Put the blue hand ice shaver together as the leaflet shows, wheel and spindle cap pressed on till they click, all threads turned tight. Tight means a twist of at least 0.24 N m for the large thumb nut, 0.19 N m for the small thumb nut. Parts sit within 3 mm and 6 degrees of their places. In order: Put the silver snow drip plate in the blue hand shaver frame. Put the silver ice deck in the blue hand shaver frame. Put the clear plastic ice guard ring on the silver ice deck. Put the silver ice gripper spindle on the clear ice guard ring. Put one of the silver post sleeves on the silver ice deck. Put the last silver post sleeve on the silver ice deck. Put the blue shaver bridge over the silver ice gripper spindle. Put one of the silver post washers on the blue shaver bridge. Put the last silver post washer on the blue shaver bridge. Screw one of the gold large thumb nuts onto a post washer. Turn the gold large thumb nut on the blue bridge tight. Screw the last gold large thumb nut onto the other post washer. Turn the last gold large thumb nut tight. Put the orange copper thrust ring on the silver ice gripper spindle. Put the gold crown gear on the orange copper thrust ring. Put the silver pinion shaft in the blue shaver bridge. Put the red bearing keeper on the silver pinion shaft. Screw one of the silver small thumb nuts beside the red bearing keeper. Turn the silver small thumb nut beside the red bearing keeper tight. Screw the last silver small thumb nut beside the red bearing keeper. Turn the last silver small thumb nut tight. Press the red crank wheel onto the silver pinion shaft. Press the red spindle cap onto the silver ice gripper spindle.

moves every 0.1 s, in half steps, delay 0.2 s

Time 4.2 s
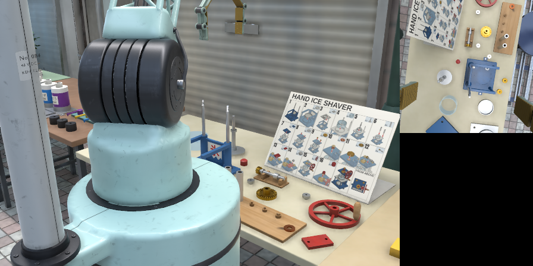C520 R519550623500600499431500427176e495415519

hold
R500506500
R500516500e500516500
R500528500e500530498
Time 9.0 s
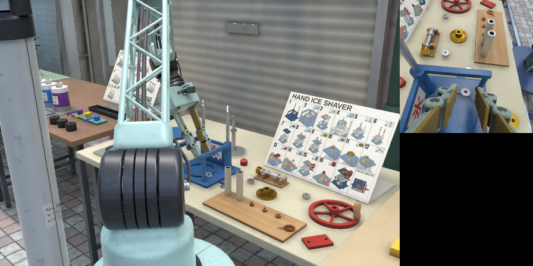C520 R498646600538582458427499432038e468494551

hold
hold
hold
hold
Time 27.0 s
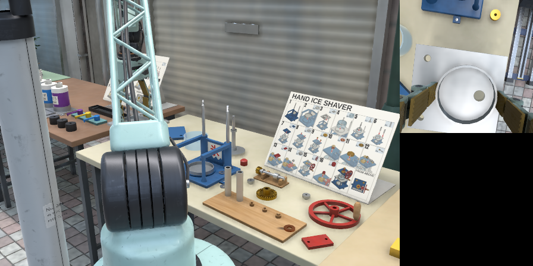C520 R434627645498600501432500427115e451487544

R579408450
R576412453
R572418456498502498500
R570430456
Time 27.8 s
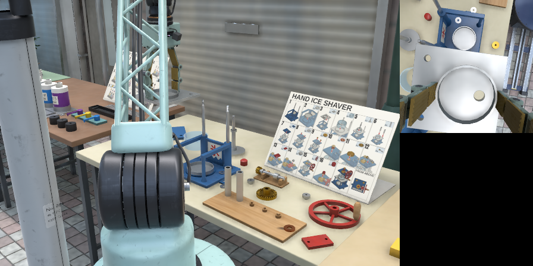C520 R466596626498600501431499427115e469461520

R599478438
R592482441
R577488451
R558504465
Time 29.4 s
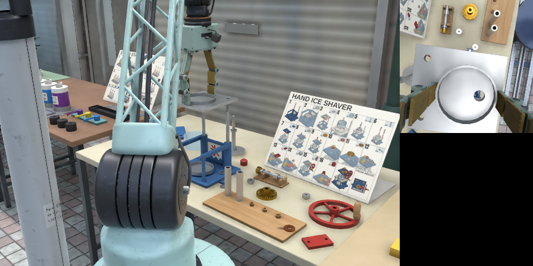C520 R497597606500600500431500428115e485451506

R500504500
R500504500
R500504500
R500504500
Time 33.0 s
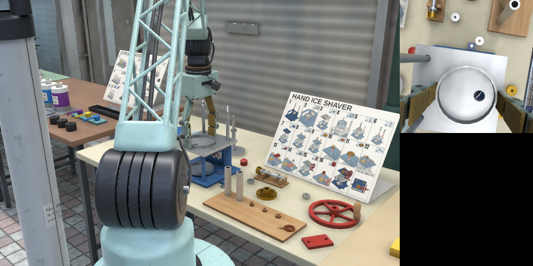C520 R497636606500600500431500428115e487466525

hold
hold
hold
R500500500500500500512
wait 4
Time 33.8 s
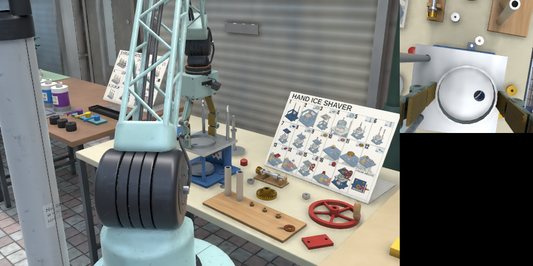C520 R497636606500600500431500428126e487466525

hold
R500486500
R500466500500500500497
R500432500
R500406500
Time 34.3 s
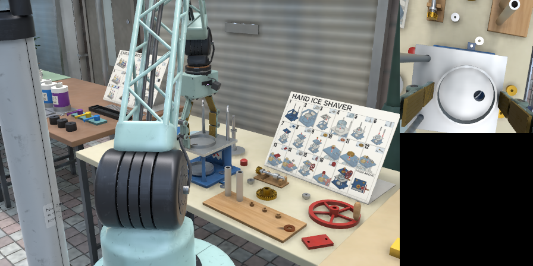C520 R497635606500600500431500428128e487466525

R500394502
R501402504
R499418515
R497434525
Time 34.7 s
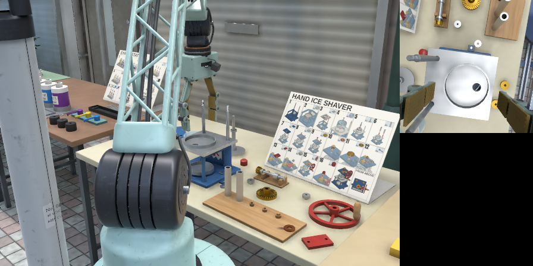C520 R497617606500600501431501428125e485457515

R498454539
R498472549
R498492556
R495512562
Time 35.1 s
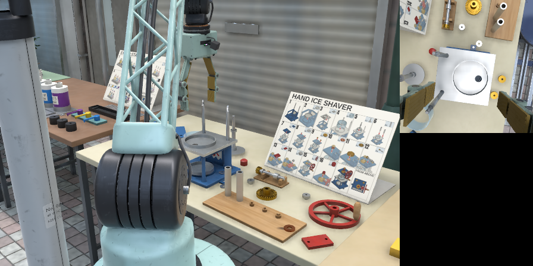C520 R496602611500600501431500428125e484455511

R497536570
R496556579
R494572587
R493582593
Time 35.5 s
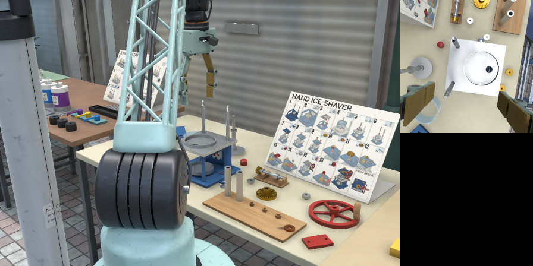C520 R496603624500600499431499428125e484462521

R494586595
R494586595
R494584595
R494584595
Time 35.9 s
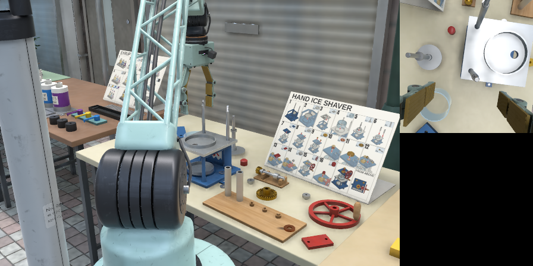C520 R495618643500600498431498428125e485481540

R495582591
R496578585
R497566570
R496552556
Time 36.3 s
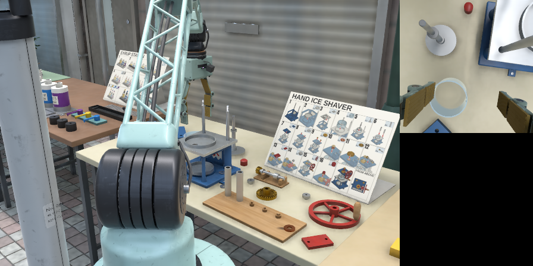C520 R493635662500600497431498428125e485504557

R496534538
R497524525
hold
R501506504
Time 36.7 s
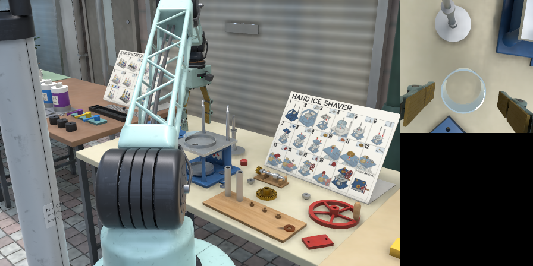C520 R492645674500600498431498428125e484520565

hold
hold
R498520500
R498540500
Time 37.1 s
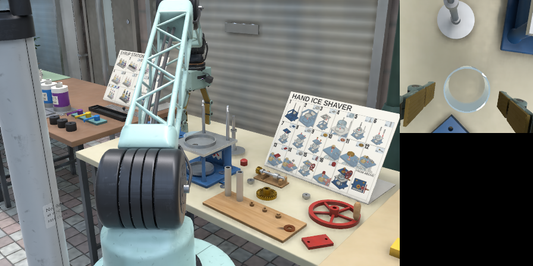C520 R493647676500600500431500428125e484521566

R498558500500498500500
R498556500
R498542500
R500528500
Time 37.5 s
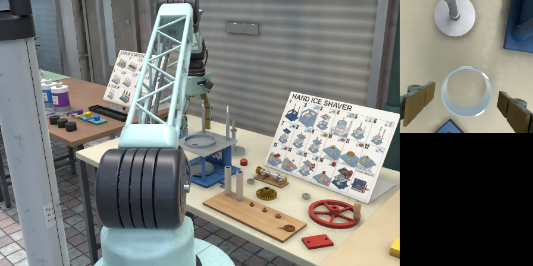C520 R492654676500600500431500428125e484525567

R500510500
hold
hold
R500498500502500500460
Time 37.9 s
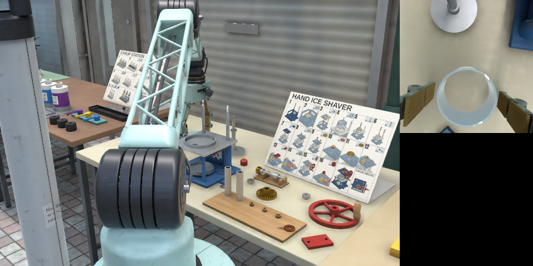C520 R492661676500600500431500427125e484528569

R500500500500500500460
R500500500500500500460
R500502502500500500460
R500500500500500500490
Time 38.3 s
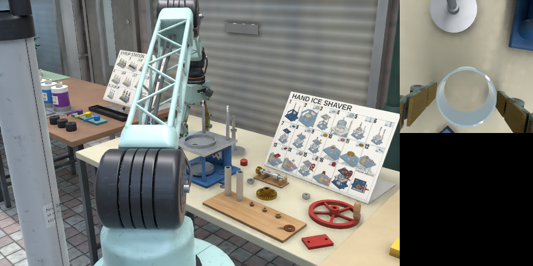C520 R492660676500600500431500427112e484527568

R500502500500500500490
R500502500500500500490
hold
hold
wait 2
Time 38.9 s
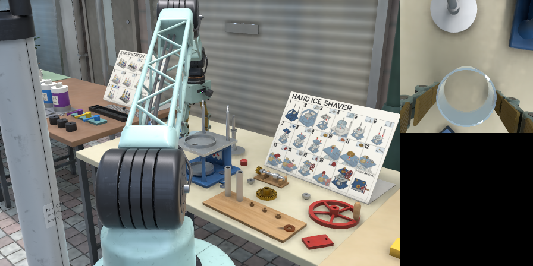C520 R492660676500600500431500427105e484528568

R502490500
R500472500
R501446496
R500426490
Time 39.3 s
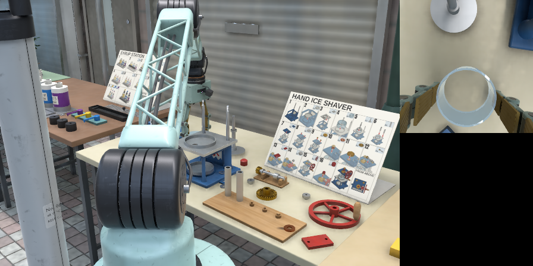C520 R492660676500600500431500427105e484527568

R502406473
R503390456
R503384448
R503386446
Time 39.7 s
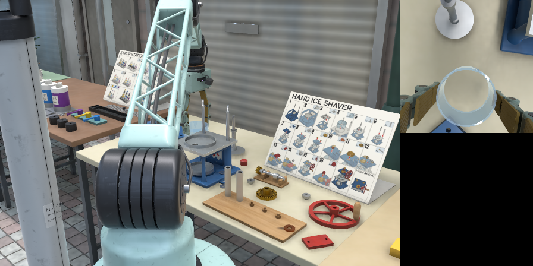C520 R492646673500600501431501427105e484516563

R502388444
R505388446
R505392448
R504402452
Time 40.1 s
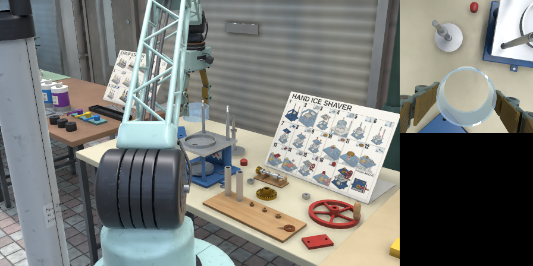C520 R493618661500600502431502427105e484489547

R503420456
R503436456
R504452450
R506462441
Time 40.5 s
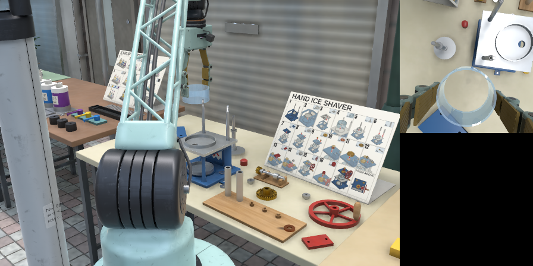C520 R494601652500600502431501427105e484479539

R506476433
R506488423
R506494405
R505496390
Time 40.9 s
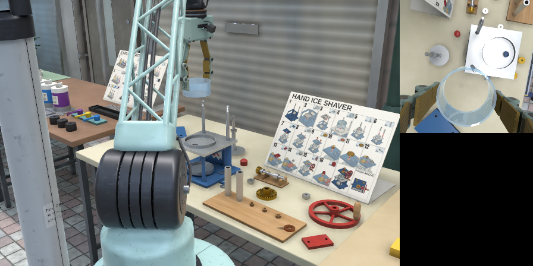C520 R495593640500600501431501427105e484468528

R504498397
R506502413
R505512436
R504524450
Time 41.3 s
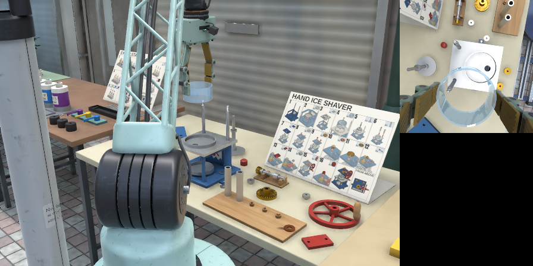C520 R496592619500600503431502427105e484455512

R503544469
R502564481
R500582492
R499594496
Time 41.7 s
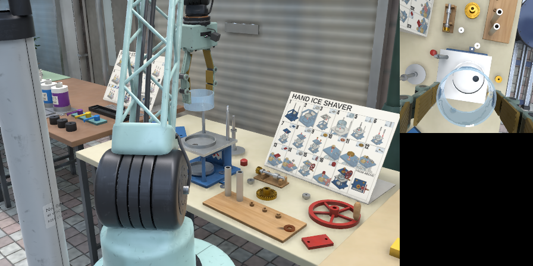C520 R497597607500600501431500427105e484451507

R500586500
R500570500
R500544500
R500526500
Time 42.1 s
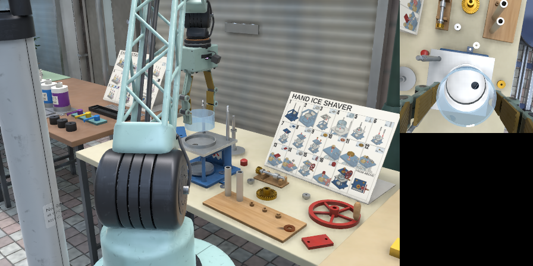C520 R497618606500600499431499427105e486459517

R500510500
R500504500
hold
hold
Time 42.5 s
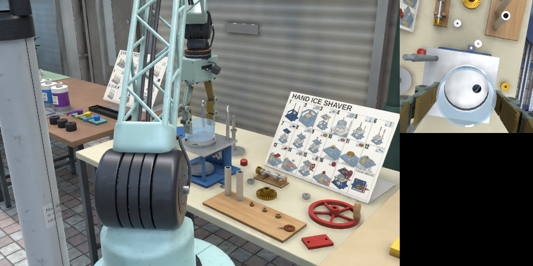C520 R497623606500600500431500427105e486460518

hold
R500502500
R500504500
R500506500
R500506500
R500508500
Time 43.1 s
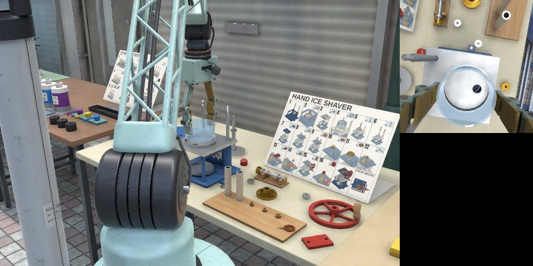C520 R497624606500600500431500427105e486460519

R500510500
R500510500
R500510500
R500510500
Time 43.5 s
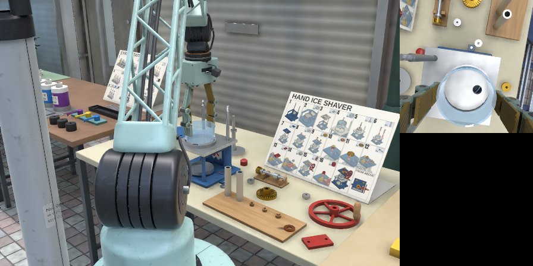C520 R497625606500600500431500427105e486461520

R500510500
R500510498
R500510498502502500500
R500510500
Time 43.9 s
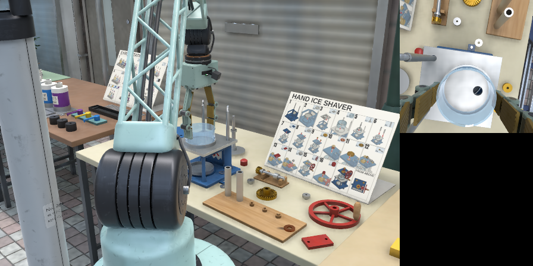C520 R497627606500600500431500427105e486462521

R498510500
hold
R500500500500500500500
hold
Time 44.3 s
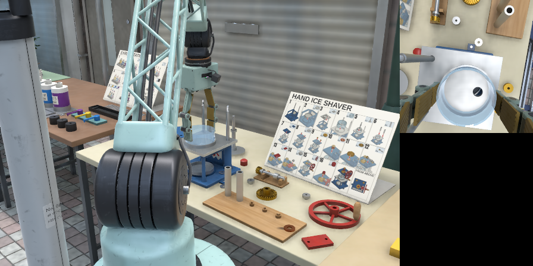C520 R497629606500600500431500428105e486463522

hold
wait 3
R500500500500500500512
hold
hold
